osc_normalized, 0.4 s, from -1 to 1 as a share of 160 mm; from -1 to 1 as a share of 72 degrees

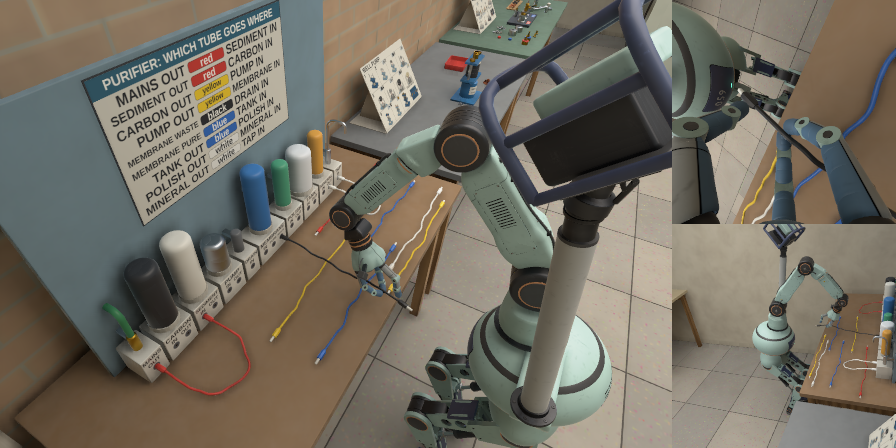R 299 82 866, -49 6 -87, 87 -11 -49, 29, tips 0 -52 146, 7 4 146, -7 4 146. Base. Camera 48 754 1766, 37 -63 -68, -86 -51 0

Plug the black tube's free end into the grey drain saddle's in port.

[-0.180, 0.026, -0.053, 0.044, 0.342, 0.002, 0.61, 0.000, 0.000, 0.000, 0.000, 0.000, 0.000, 0.000, 0.000, 0.000, 0.000, 0.000, 0.000]
